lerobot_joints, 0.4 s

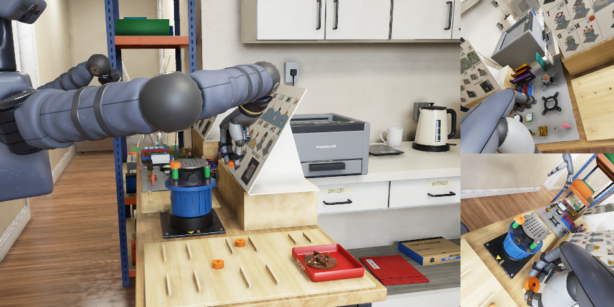R joints 108 62 -102 94 131 -72 -60, 502 -256 215, 1 3 -100, 6 100 3, 18, tips 15 27 124, 23 60 125, 6 60 126, -10 43 56, -22 42 51. L joints 66 71 -41 126 70 -91 47, 471 305 240, 0 0 -100, -100 0 0, 96, tips 15 12 123, 21 -106 124, 4 -106 125, -13 -107 122, -28 -104 102. Torso joints 636. Base. Camera -62 -1149 446, 52 83 -20, 85 -53 -1
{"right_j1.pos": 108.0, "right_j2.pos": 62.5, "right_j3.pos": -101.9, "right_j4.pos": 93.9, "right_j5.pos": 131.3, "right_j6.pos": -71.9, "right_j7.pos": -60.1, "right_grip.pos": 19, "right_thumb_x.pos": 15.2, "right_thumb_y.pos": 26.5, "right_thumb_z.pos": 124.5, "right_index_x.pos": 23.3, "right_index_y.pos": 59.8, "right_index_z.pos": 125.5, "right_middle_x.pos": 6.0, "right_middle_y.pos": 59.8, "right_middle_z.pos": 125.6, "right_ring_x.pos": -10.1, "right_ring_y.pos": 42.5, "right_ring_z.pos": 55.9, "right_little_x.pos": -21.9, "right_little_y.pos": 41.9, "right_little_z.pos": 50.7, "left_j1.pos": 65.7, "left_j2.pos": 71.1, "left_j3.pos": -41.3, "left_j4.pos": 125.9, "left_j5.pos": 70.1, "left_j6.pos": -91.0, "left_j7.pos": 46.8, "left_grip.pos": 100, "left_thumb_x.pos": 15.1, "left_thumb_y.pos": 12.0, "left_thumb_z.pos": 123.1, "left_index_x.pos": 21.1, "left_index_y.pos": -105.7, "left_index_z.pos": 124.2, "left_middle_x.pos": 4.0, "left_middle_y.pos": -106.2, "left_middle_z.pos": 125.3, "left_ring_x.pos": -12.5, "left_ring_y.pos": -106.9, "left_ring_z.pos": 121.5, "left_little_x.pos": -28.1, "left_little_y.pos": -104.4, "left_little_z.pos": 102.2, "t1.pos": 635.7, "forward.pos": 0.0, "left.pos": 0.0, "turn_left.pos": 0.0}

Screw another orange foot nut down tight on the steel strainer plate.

{"right_j1.pos": 104.1, "right_j2.pos": 36.5, "right_j3.pos": -98.6, "right_j4.pos": 73.0, "right_j5.pos": 139.6, "right_j6.pos": -98.9, "right_j7.pos": -96.2, "right_grip.pos": 4, "right_thumb_x.pos": 15.4, "right_thumb_y.pos": 39.1, "right_thumb_z.pos": 121.6, "right_index_x.pos": 22.4, "right_index_y.pos": 54.8, "right_index_z.pos": 124.0, "right_middle_x.pos": 6.2, "right_middle_y.pos": 52.8, "right_middle_z.pos": 122.4, "right_ring_x.pos": -10.2, "right_ring_y.pos": 43.0, "right_ring_z.pos": 55.8, "right_little_x.pos": -21.5, "right_little_y.pos": 42.0, "right_little_z.pos": 50.5, "left_j1.pos": 65.7, "left_j2.pos": 71.1, "left_j3.pos": -41.3, "left_j4.pos": 125.9, "left_j5.pos": 70.2, "left_j6.pos": -91.0, "left_j7.pos": 46.7, "left_grip.pos": 100, "left_thumb_x.pos": 15.1, "left_thumb_y.pos": 12.0, "left_thumb_z.pos": 123.1, "left_index_x.pos": 21.1, "left_index_y.pos": -105.7, "left_index_z.pos": 124.2, "left_middle_x.pos": 4.0, "left_middle_y.pos": -106.2, "left_middle_z.pos": 125.3, "left_ring_x.pos": -12.5, "left_ring_y.pos": -106.9, "left_ring_z.pos": 121.5, "left_little_x.pos": -28.1, "left_little_y.pos": -104.4, "left_little_z.pos": 102.2, "t1.pos": 635.3, "forward.pos": 0.0, "left.pos": 0.1, "turn_left.pos": 0.0}
